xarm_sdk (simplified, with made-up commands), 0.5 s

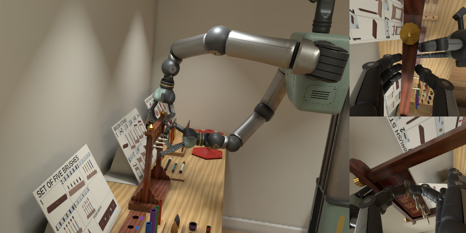R 614 -89 257, 98 20 3, -4 34 -94, 5, tips 0 -13 129, 23 86 142, 0 10 130, -23 78 145. L 634 -65 330, 12 0 -99, -99 1 -12, 25, tips 0 24 145, 23 -19 146, 0 -19 147, -23 -19 147. Base. Camera 365 1404 743, 13 -96 -25, -98 -16 9
right.set_servo_cartesian([614.1, -89.2, 257.1, -88.1, 20.0, -78.0])
right.set_gripper_position(32)
right.move_thumb(0.0, -12.8, 128.8)
right.move_index(23.0, 85.8, 142.0)
right.move_middle(0.0, 9.6, 129.9)
right.move_ring(-23.0, 77.8, 145.0)
left.set_servo_cartesian([634.3, -64.7, 330.4, -172.9, 0.0, -90.4])
left.set_gripper_position(168)
left.move_thumb(0.0, 23.6, 144.7)
left.move_index(23.0, -19.5, 146.3)
left.move_middle(0.0, -19.0, 147.1)
left.move_ring(-23.0, -19.0, 146.9)
base.move(0.0, 0.0, 0.0)

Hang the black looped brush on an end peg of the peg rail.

right.set_servo_cartesian([614.1, -89.2, 257.1, -88.1, 20.1, -78.1])
right.set_gripper_position(136)
right.move_thumb(0.0, -19.2, 128.9)
right.move_index(23.0, 98.6, 132.7)
right.move_middle(0.0, 18.3, 130.4)
right.move_ring(-23.0, 101.1, 130.3)
left.set_servo_cartesian([634.1, -64.7, 330.3, -172.9, 0.0, -90.4])
left.set_gripper_position(264)
left.move_thumb(0.0, 29.0, 144.6)
left.move_index(23.0, -26.3, 146.3)
left.move_middle(0.0, -27.8, 146.1)
left.move_ring(-23.0, -27.2, 146.5)
base.move(0.1, 0.0, 0.0)
